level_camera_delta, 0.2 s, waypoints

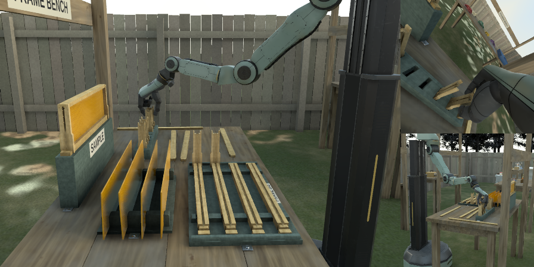R -242 327 1632, -1 97 24, -100 0 -4, 18, tips 20 29 148, 21 79 150, 8 52 89, -13 49 80. Base. Camera 440, 0 26 97, 100 0 0

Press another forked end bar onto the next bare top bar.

R500503500500500500495t500503500i500495500m500500500r500500499 B500500500
